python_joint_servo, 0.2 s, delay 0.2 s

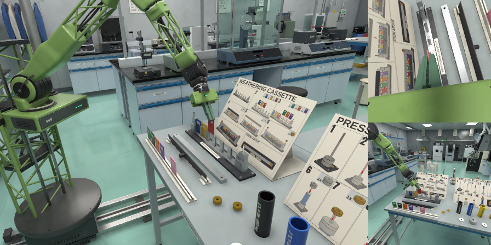R joints -10 47 102 -80 34 -51, 964 31 126, 43 -48 -77, -74 -67 0, 2. Torso joints 628. Base. Camera 1138 -853 519, -29 87 -40, 95 30 -4
arm.servo_j([-0.181, 0.824, 1.782, -1.394, 0.587, -0.893])
arm.gripper.move(0.002)
torso.move(0.628)
base.move(0.000, 0.000, 0.000)

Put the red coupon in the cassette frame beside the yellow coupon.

arm.servo_j([-0.180, 0.854, 1.786, -1.446, 0.582, -0.832])
arm.gripper.move(0.000)
